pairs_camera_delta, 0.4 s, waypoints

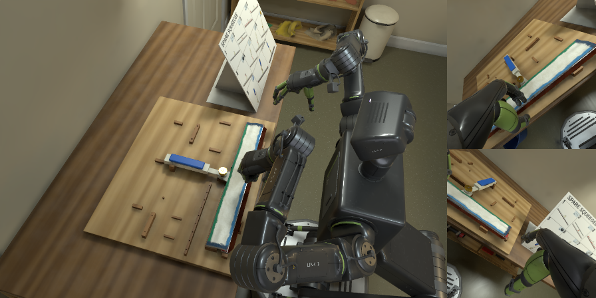R 229 -146 1147, -4 61 79, -96 -24 13, 96, tips 15 -12 123, 24 106 124, 6 106 125, -10 40 66, -21 39 59. L 98 81 1004, 10 65 75, 93 20 -30, 25, tips 15 -28 124, 23 -67 125, 6 -68 125, -10 -40 66, -21 -39 59. Base. Camera 945, 4 -61 -79

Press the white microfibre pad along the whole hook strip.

R: position x=+0 y=+0 z=+0 rotation rx=-0.1 ry=+0.0 rz=+0.0 thumb thumb_x=+0 thumb_y=+0 thumb_z=+0 index index_x=+0 index_y=-1 index_z=+0 middle middle_x=+0 middle_y=+0 middle_z=+0 ring ring_x=+0 ring_y=+0 ring_z=+1 little little_x=+0 little_y=+0 little_z=+0 | L: position x=-5 y=-21 z=+35 rotation rx=-0.4 ry=+1.6 rz=-0.1 grip=+2 thumb thumb_x=+0 thumb_y=+2 thumb_z=+0 index index_x=+0 index_y=-1 index_z=+0 middle middle_x=+0 middle_y=-1 middle_z=+0 ring ring_x=+0 ring_y=+0 ring_z=+0 little little_x=+0 little_y=+0 little_z=+0 | base forward=+0 left=+0 turn_left=+0.0
